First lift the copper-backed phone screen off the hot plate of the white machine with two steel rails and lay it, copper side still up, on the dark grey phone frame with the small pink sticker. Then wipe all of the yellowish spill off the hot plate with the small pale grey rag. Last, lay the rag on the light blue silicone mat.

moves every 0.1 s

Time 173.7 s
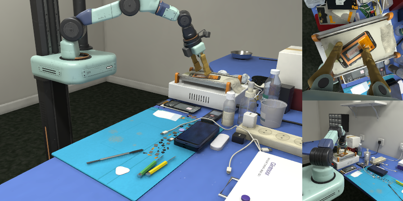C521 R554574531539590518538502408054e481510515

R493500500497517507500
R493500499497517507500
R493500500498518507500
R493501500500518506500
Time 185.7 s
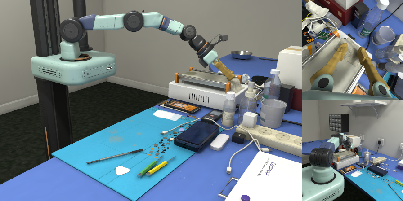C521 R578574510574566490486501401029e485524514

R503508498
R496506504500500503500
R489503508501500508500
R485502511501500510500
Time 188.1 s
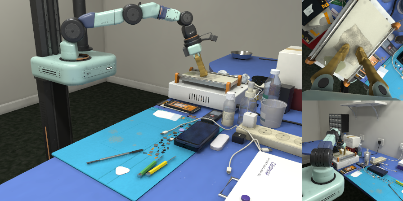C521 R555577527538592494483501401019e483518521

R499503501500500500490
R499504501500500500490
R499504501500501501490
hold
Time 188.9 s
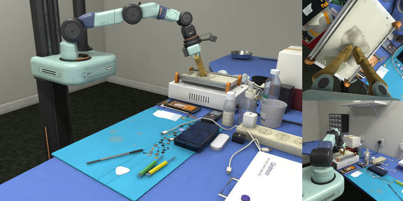C521 R554577527537592493482500402003e483518521

hold
hold
hold
hold
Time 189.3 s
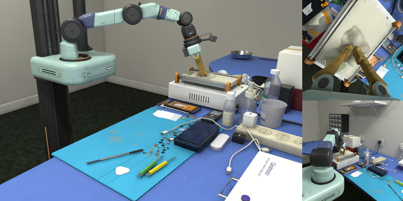C521 R554577527537592493482500402003e483518521

hold
R501500506501501499500
R501498512
R499498519500501498500
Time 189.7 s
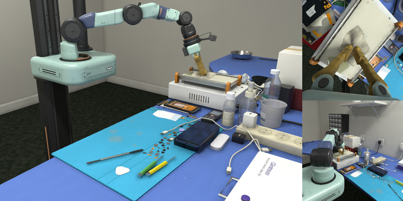C521 R555577530538592493481501402002e482518522

R497499523499501497500
R495499522500500499500
R494499519
R492500516501500502500
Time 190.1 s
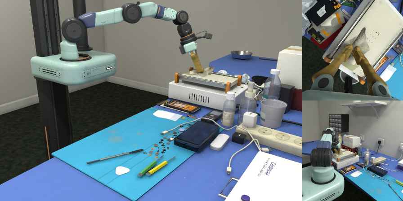C521 R552576539540592493481500402002e481518527

R489501515
R487501514500500502500
R485500511500500502500
R485500504501500502500
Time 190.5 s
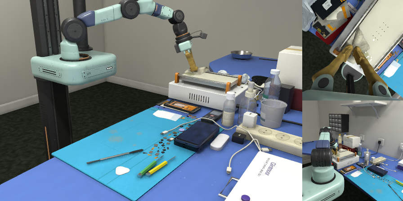C521 R547577545537593493480500402002e479514530

R485500496501500502500
R486500489
R488500485
R489500484
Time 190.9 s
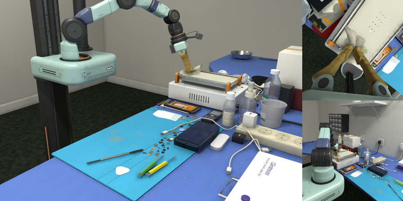C521 R541577540536593493481501402003e475505528

R492500484
R501500485
R510500489
R516500494
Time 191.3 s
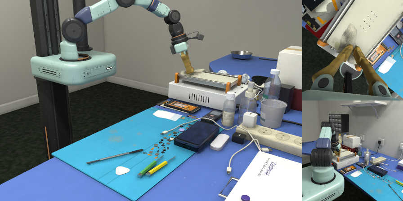C521 R543577535536593494481501402002e475504525

R517500500500500499500
R515500507
R512500513499500498500
R510500516
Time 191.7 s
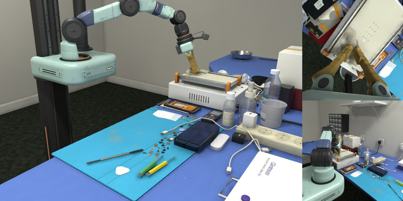C521 R549577538537593493481500402002e479511526

R507500517500500498500
R500500516501500500500
R491500513
R486500507500500501500
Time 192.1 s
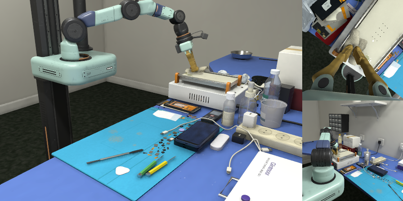C521 R548577544537593493481500402002e479515530

R484499500500500502500
R486500492
R488500487
R488500484
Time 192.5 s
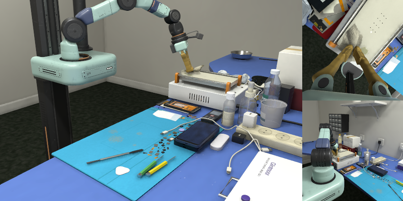C521 R542577541536593493480500402002e476506528

R490500484
R498500485500500500500
R508500487
R514500489
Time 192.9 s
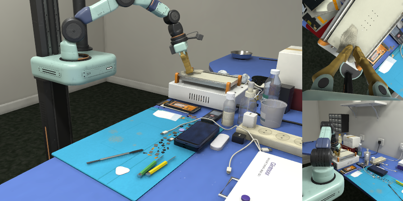C521 R542577535536593493481501402002e475503525

R517500490
R520499487500500499500
R523499484
R522499485499500498500
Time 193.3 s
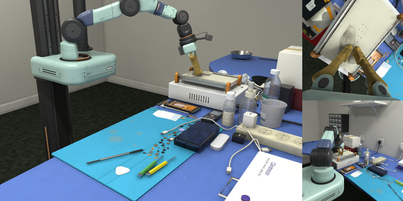C521 R551576529536593494481501402002e480511522

R518499489
R510499494
R504499498
hold
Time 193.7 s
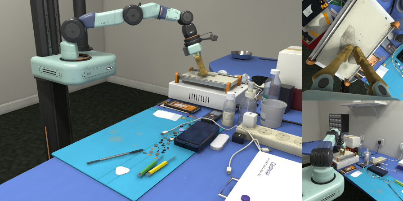C521 R555576527537593493481500402002e483519521

hold
R491500500
R481501500500500501500
R475501501
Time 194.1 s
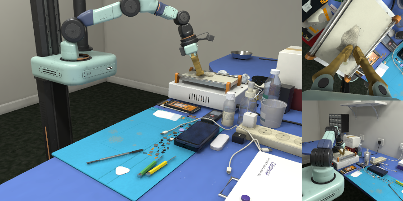C521 R550576527537593493481500402002e480511521

R475501503501500501500
R477501505
R481501508
R488501511
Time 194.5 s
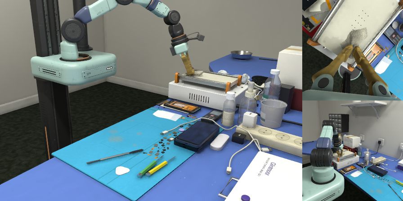C521 R541577530537593494481501402002e475501522

R495500512
R504500504
R512500495
R517500489
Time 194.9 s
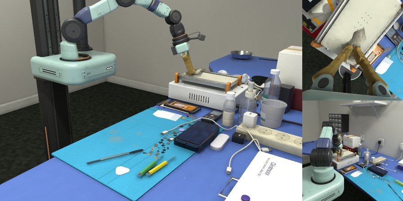C521 R544577531536593493481501402002e476503523

R519500487
R519499487
R517498489
R511499494
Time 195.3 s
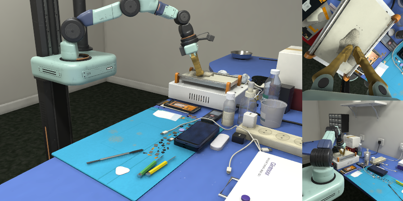C521 R551576526536593494481501402002e480511520

hold
hold
hold
R497491497
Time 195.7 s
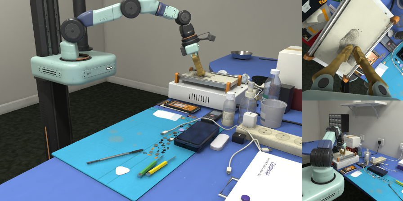C521 R552576526536593494481501402002e481513520

R494480493
R487470486
R481466479500501501500
R474475470501504504500
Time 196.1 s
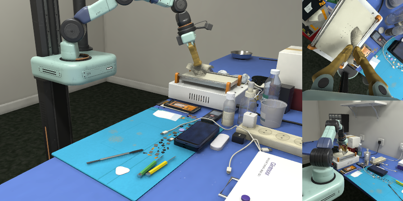C521 R546563519535593494480501402002e476501517

R469488464502508506500
R466497459503510508500
R465501457503510508500
R464503456503510508500
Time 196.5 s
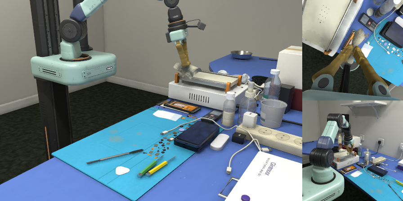C521 R531562502525597494467503406002e468492509

R464504456503510508500
R465506456503510508500
R465509457502510508500
R466515458502509508500
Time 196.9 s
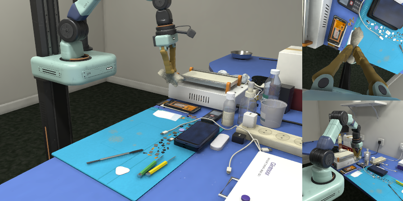C521 R517565483514599497454504411002e463489501

R468521459502508508500
R471528462502508507500
R473533464501507506500
R474537466501506505500
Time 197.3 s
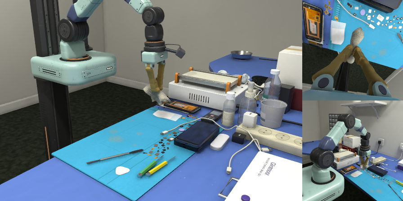C521 R505577468505600499445502417002e463492492

R476539469501506505500
R479538475500505504500
R481536481500504503500
R484533490
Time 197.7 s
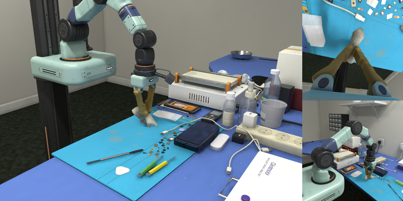C521 R496593458501600501439501420002e465500483

R487529497499501501500
R492522500
R495515501
R498508501
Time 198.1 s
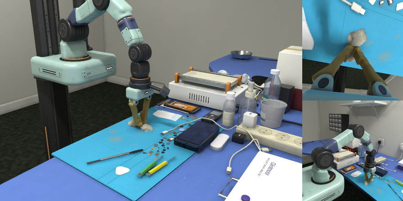C521 R493601458500600500439500421002e466504480

hold
hold
hold
hold
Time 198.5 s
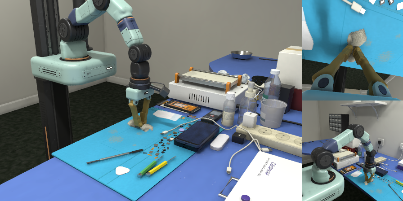C521 R493601458500600500439500421002e466505480

R500500500501500500533
hold
R500500500
R500499500
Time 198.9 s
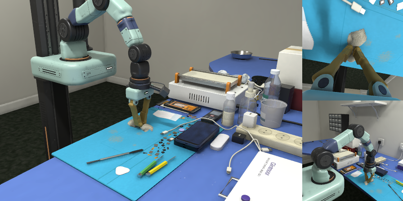C521 R493601458500600501439501421005e466505480

hold
R500497500
R500490500
R500481501
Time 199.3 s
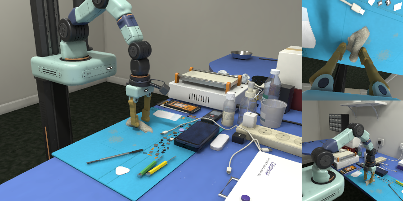C521 R493598458500600501439501421035e466503481

R499469505
R500460509
R500458512
R499461512
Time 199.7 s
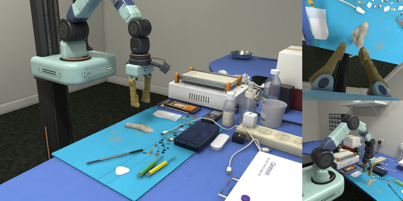C521 R493582462501600500439501421035e461494486

R499470509
R500480506
R500490503
hold
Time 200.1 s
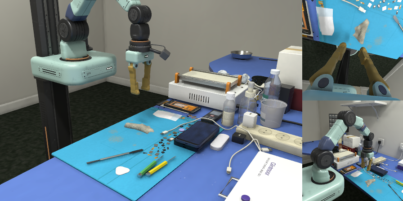C521 R493574464500600501439501421035e457489490

hold
hold
hold
hold
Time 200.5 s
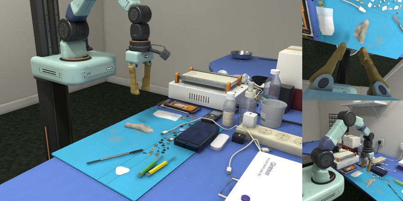C521 R493574464500600501439501421035e457489490

hold
hold
hold
hold
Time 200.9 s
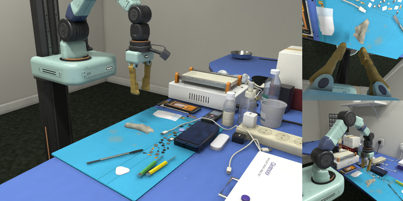C521 R493574464500600501439501421035e457489490

hold
hold
hold
hold
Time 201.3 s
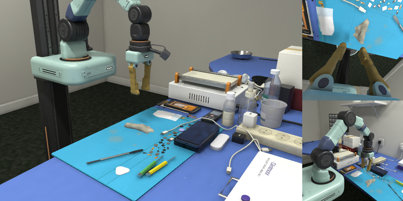C521 R493574464500600501439501421035e457489490

hold
